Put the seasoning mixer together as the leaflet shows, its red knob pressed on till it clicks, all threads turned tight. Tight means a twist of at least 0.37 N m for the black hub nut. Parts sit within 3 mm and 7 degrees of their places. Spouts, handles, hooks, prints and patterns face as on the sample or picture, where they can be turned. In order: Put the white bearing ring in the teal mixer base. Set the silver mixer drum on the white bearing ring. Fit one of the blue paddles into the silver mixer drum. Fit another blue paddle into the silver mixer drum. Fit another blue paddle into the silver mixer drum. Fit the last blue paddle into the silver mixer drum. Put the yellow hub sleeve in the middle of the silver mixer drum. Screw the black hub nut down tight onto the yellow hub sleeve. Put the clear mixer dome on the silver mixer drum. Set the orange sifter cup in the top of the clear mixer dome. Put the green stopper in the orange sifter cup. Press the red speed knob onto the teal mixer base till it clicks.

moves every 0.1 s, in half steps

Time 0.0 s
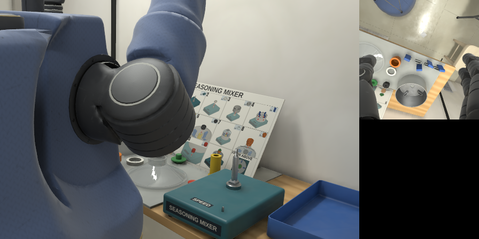C515 R404544558500600500411500546153t500408677i515590678m485590678e504438512

R498498498
B498503500
B491511500
B483520500
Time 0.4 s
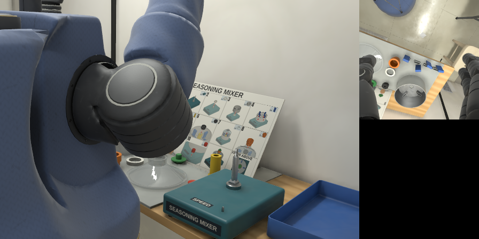C515 R403544558499600500411499546153t500408677i515590678m485590678e501438512

B475530500
B469538500
B464543500
B461546500
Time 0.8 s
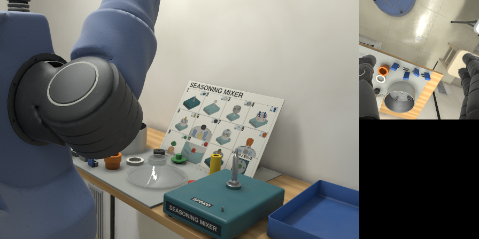C515 R378544553500600500411500546153t500408677i515590678m485590678e481438508

B461547500
B463545500
B465542500
B471535500
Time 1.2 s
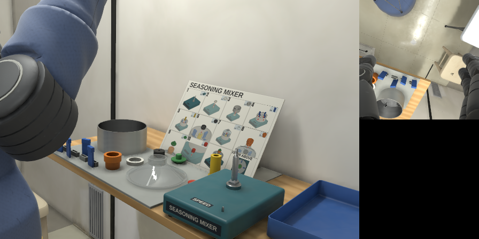C515 R354544547500600500411500546153t500408677i515590678m485590678e456438502

B479526500
B486517500
hold
hold
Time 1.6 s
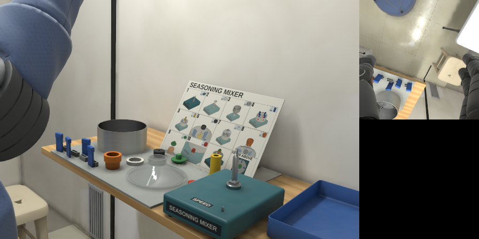C515 R347544546500600500411500546153t500408677i515590678m485590678e447438500

hold
hold
hold
hold
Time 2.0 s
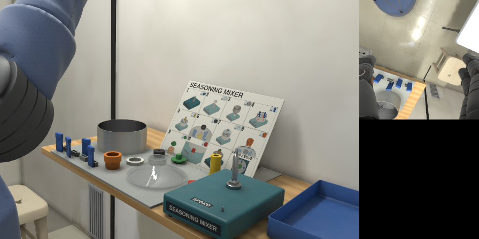C515 R347544546500600500411500546153t500408677i515590678m485590678e447438500

hold
hold
R506496501t500505500i500495500m500495500
R515494503t500512500i500488500m500488500
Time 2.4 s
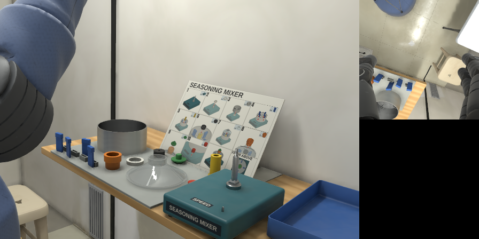C515 R348543546500600500411500546153t500411677i515587679m485587679e447438500

R537506510500498500500i500489500m500489500
R562522519500496500500t500510499i500490499m500490499
R589536529500496500500t500507499i500490499m500490499
R606544533500496500500t500506500i500489500m500489500e580522498
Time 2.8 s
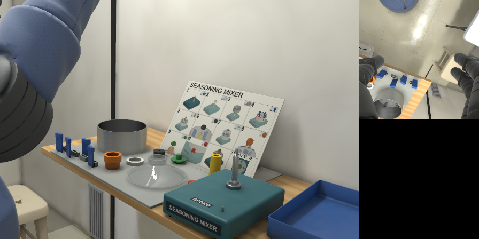C515 R364549552499600500410500544125t500424676i515572678m485572678e458441500

R613548536500496500500t500506500i500488500m500488500e581522494
R610546534502494500500t500507500i500488500m500488500
R611546536502494500500t500508500i500488500m500488500
R611546536500496498500t500508500i500488500m500488500
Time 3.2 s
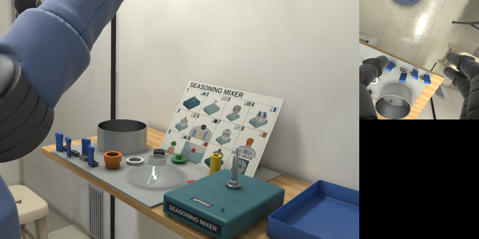C515 R389560560499600500408499540103t500433677i515558678m485558678e475446498

R613550538500496498500t500508500i500488500m500488500e566528491
R609546537502494500500t500509500i500495500m500495500e561524488
R609546537502494500500t500509500i500495500m500495500e561528488
R611546536502496498500t500510500e555530490
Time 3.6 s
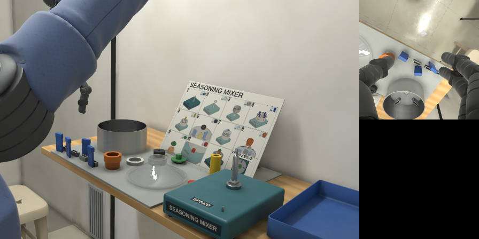C515 R414571568498600500407499537084t500443677i515549678m485549678e490452496

R611548536502496498500t500509500e551532490
R611548538502496500500i500493500m500493500e552534492
R609546537502494500500t500502500i500499500m500499500e548534493
R611546538502494498500t500507500i500495500m500495500e542534495
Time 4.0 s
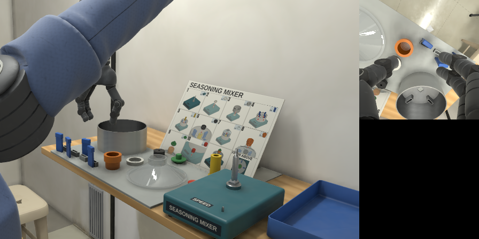C515 R439582577498600500406498533073t500450677i515545678m485545678e502459493

R606552535502496498500t500501500i500502500m500502500e537538500
R600558535502496498500e535542502
R585566530e529546510
R560570521502498500500e522546514
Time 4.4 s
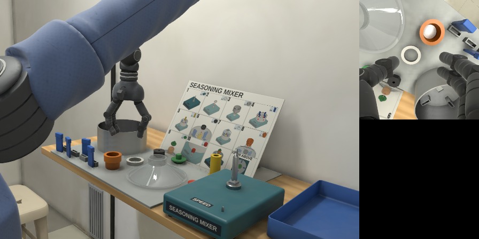C515 R460596584498600500405499530073t500452677i515546678m485546678e509467494

R533556511
R511536504
R498514500502500498500
R496504499
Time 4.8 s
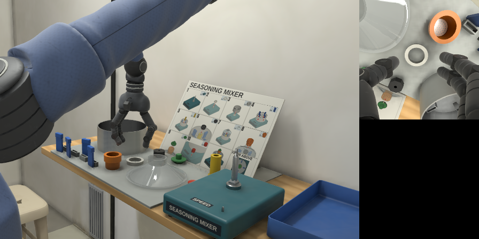C515 R463604585499600500405499530073t500451677i515547678m485547678e511473495

hold
hold
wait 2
R494494499
hold
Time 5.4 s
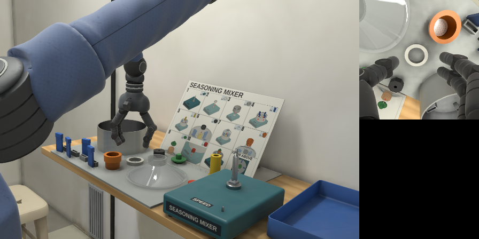C515 R463603585499600500405499530073t500451677i515547678m485547678e511473495

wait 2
R498498498
hold
Re501502506
R496498499
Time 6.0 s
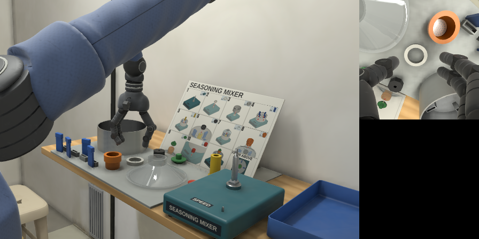C515 R463603585499600500405499530073t500451677i515547678m485547678e511472496

Re502498508
R498500498e502498510
Re502494510
Re503496512
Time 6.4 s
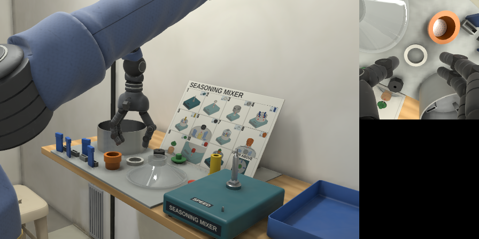C515 R463603585499600500405499530073t500451677i515547678m485547678e511471497

Re503494512
Re503494512
Re503494512
Re503492514
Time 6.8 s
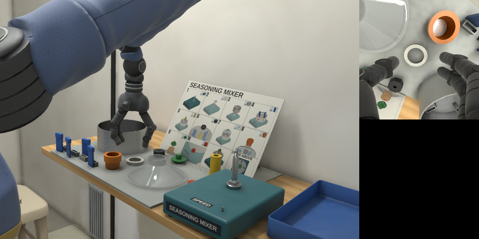C515 R463603585499600500405499530073t500451677i515547678m485547678e512468499

Re503490514
Re503492514
Re503492514
Re503490514
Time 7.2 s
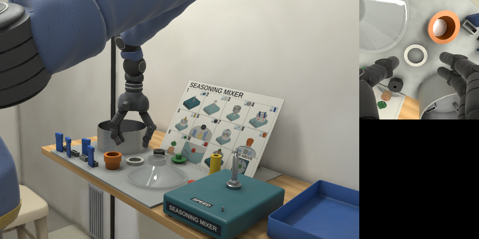C515 R463603585499600500405499530073t500451677i515547678m485547678e512465501

Re501490514
Re501492512
Re503494512
Re503492512
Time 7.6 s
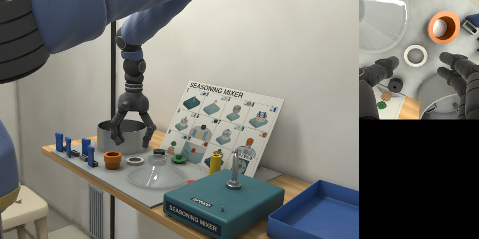C515 R463603585499600500405499530073t500451677i515547678m485547678e513462504

Re501490512
Re499492513
Re498492511
Re500494510
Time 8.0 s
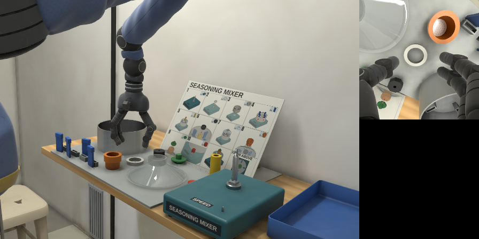C515 R463603585499600500405499530073t500451677i515547678m485547678e512458506

Re500494510
Re498492511
Re498492511
Re498492511
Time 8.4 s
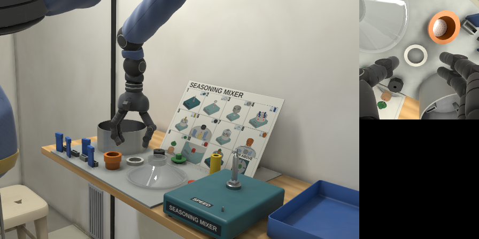C515 R463604585499600500405499530073t500451677i515547678m485547678e512456508

R496496499e498494511
Re498496509
Re499498506
hold
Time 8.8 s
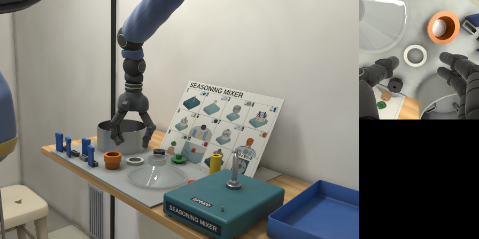C515 R463603585499600500405499530073t500451677i515547678m485547678e512454510

Re498500502
Re498502502
R498494498
hold
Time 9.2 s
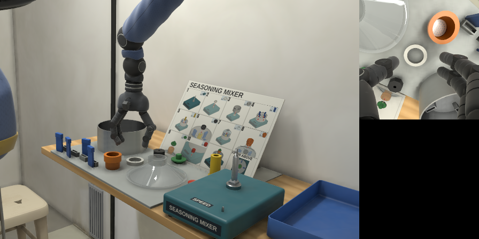C515 R463603585499600500405499530073t500451677i515547678m485547678e512453510

hold
hold
R503510503t500501500e510530500
R510526506e520556498
R512540506
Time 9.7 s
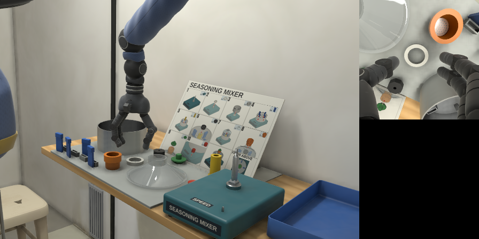C515 R464606586499600500405499530072t500452677i515547678m485547678e514458510

R509546504
R503544503
R498538500
R498526498
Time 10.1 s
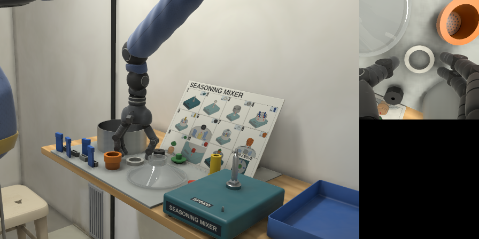C515 R466616586499600500405499530072t500452677i515547678m485547678e513466511

R498516498
hold
R498500498
hold
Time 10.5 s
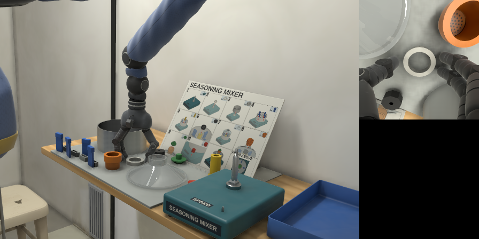C515 R466619586499600500405499530072t500452677i515547678m485547678e513468511

hold
R498498498
R498504498
R498506498
R498504498
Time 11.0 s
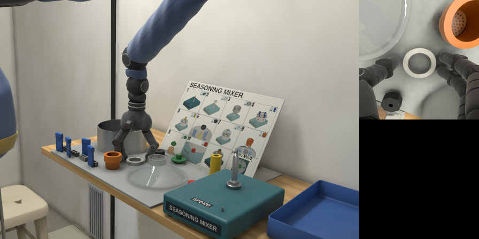C515 R466620586499600500405499530072t500452677i515547678m485547678e513469511

R498498498
hold
hold
Rt500499500
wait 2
Rt500505500i500495500m500495500
hold
Ri500495500m500495500
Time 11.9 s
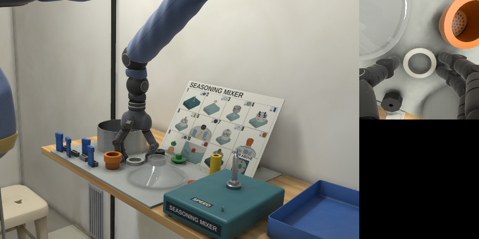C515 R466620586499600500405499530067t500454677i515544678m485544678e513469511

Rt500505500i500495500m500495500
Rt500505500i500495500m500495500
Rt500505500i500495500m500495500
Rt500505500i500495500m500495500
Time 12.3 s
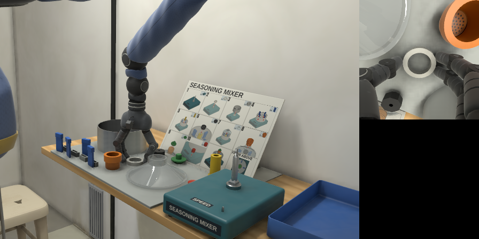C515 R466620586499600500405499530057t500459677i515538678m485539678e513469511

Rt500505500i500495500m500495500
Rt500501500i500499500m500499500
Rt500504499i500498499m500498499
Rt500508498i500495499m500495499
Rt500510498i500493499m500493499
Rm500493499
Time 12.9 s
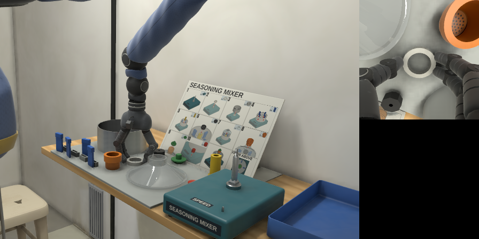C515 R466620586499600500405499530054t500461676i515536678m485537678e513469511

Ri500493499m500492499
hold
hold
R498484498t500509498
R498466498
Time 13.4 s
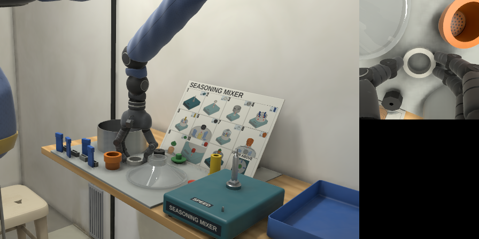C515 R466618586499600500405499530053t500461676i515536678m485537678e514469511

R503434495
R511410485500498500500e523444474
R533400464500496500500e537428457
R555406444498496500500e554432439
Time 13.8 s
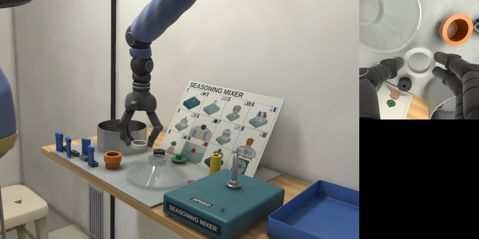C515 R471600581499600501404499528053t500461676i515536678m485536678e519456505

R570422431498496500500e565440424
R580438420498496500500e567452417
R585452415498494500500e568462411
R585460415498494500500e567472407
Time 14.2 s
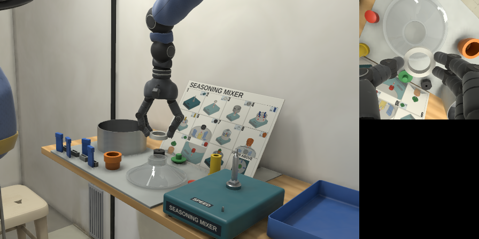C515 R489587564499600501403498524053t500461676i515536678m485536678e534444486

R589466412498494500500e562474404
R587468413498494500500e556474403
R588468410498494498500
R588466410498494498500
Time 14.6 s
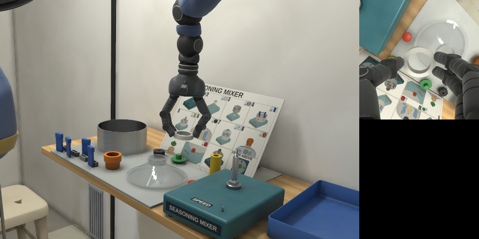C515 R509580544499600501402498520053t500461676i515536678m485536678e548437463

R587466413498494500500e546486393
R587466415498494500500e539486393
R588466410498494498500e536490389
R587468413498494498500
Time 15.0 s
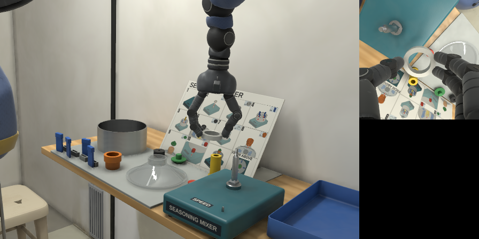C515 R529574525498600501401498515053t500461676i515536678m485536678e557434437

R578474421500494498500e538534387
R567484432500496498500e540566395
R549498452498498498500e531572429
R525506476e519552465
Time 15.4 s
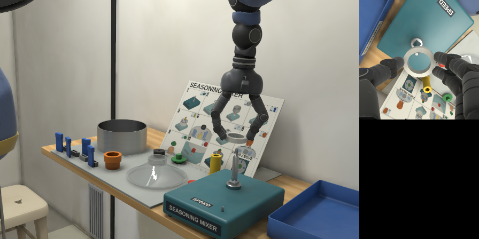C515 R542572512498600501401498512053t500461676i515536678m485536678e565445415

R506506492e508532492
R498500498e503512497
hold
hold
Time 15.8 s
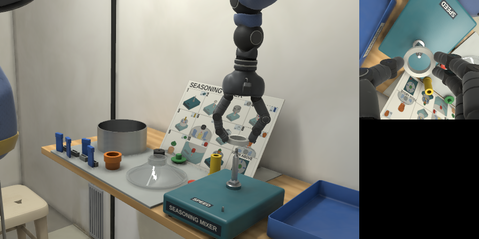C515 R543573512499600500401499512053t500461676i515536678m485536678e566448413

R498506498500500498500
R495518497499498496500
R493532497499498494500
R493542497500500492500
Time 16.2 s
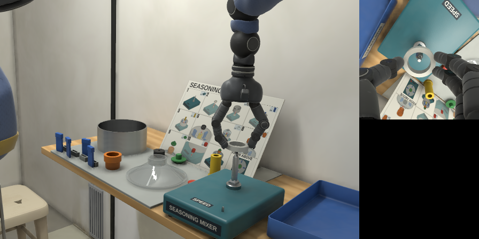C515 R543578511502600499401502511053t500461676i515536678m485536678e566449415

R495552497
R498556498e508552508
R498558498e509554504
R497556497e506544507
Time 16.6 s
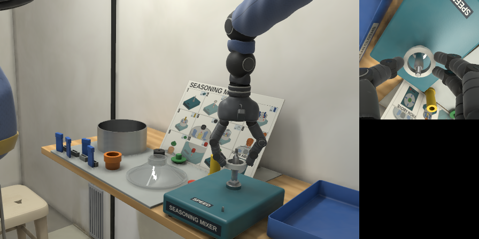C515 R543591511503600499401503512053t500461676i515536678m485536678e567458418

R498546498e504544507
R496538499e506550499
R496528499e504538499
R498516498e502520500
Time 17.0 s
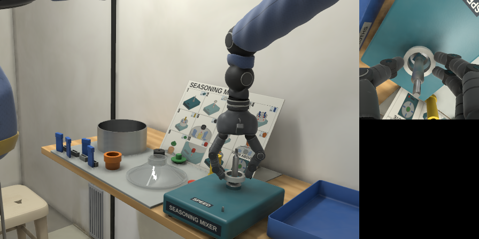C515 R542600511503600499401503512053t500461676i515536678m485536678e568466419

R498504498
hold
hold
hold
R496498501
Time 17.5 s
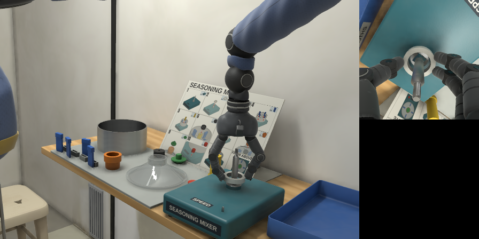C515 R543600511503600500401503512053t500461676i515536678m485536678e568466419

R496502501
R498506500
R498506500
R498506498
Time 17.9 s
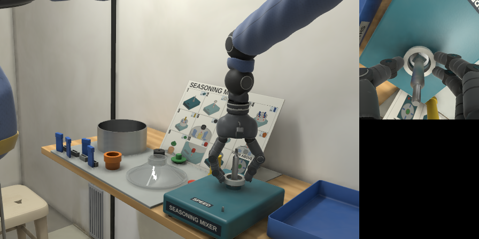C515 R543602511503600499401503512053t500461676i515536678m485536678e568467420

R498506498
R498508498
R496508499
R496508499
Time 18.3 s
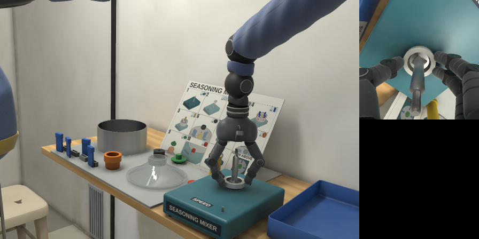C515 R543604511503600500401503512053t500461676i515536678m485536678e568468420

R498506498
R498506498
hold
R498496498
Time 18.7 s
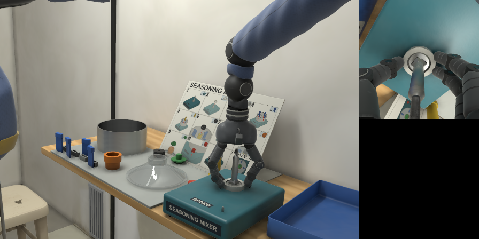C515 R543606511503600500401503512053t500461676i515535678m485536678e568469421

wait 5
Rt500508499
Rt500504499i500497499m500497499
Rt500499500i500501500m500501500
Rt500498500i500502500m500502500
Rt500497500i500503500m500503500
Rt500496500i500504500m500504500
Rt500492500i500510500m500510500
Rt500484500i500517500m500517500
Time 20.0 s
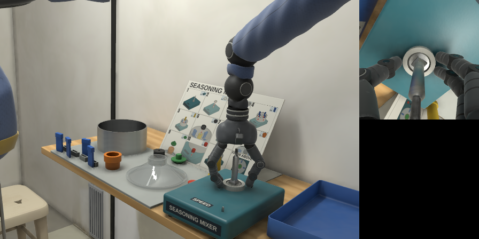C515 R543606511503600500401503512063t500455676i515541678m485541678e568469420

Rt500478500i500523500m500525500
Rt500483500i500520500m500525499
Ri500516499m500520498
Ri500506500m500510499
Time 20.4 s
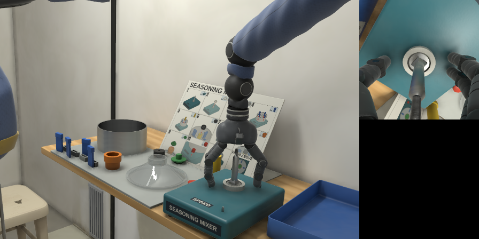C515 R543606511503600500401503512109t500435677i515564678m485568678e568469420

Ri500502500m500498500
Ri500499500m500494501
Rm500494501
Ri500498500
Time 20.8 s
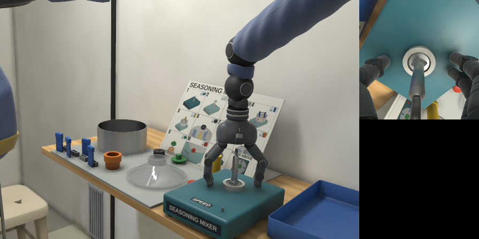C515 R543606511503600500401503512109t500434677i515565678m485566678e568469420

hold
Rm500498500
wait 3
R496488501
R496476501
R488462511
